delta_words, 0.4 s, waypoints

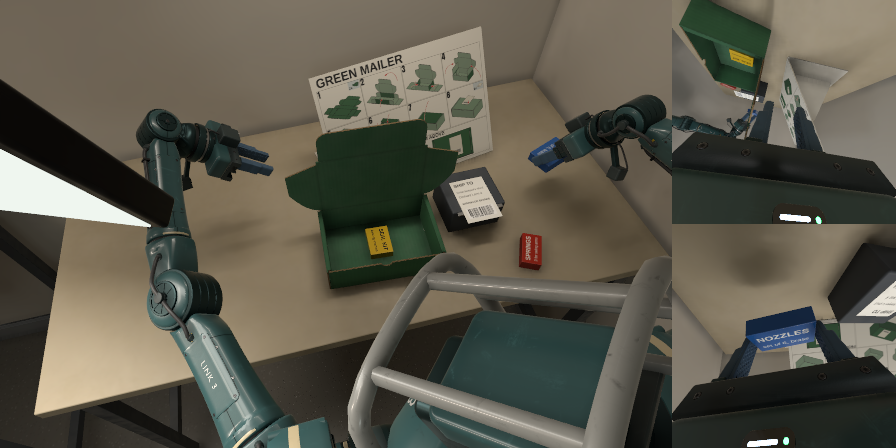R 424 729 683, -29 84 45, -83 0 -55, 79. L -188 649 612, 71 66 23, -32 2 95, 30. Base. Camera 857, -5 82 57, 100 7 0

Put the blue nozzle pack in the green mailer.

R left 113 down 2 near 105 ccw 19 close 2 L right 0 B500500500
